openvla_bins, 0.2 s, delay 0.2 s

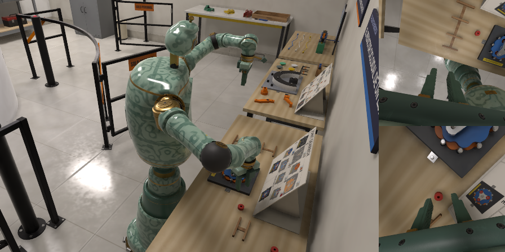R 227 253 1209, -2 84 55, 88 -25 41, 38. L 291 -235 1519, -3 84 54, -36 50 -79, 22. Base. Camera 968, 4 -84 -54

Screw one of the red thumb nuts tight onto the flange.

127 141 132 128 121 124 89 128 128 128 128 128 128 51 128 128 128
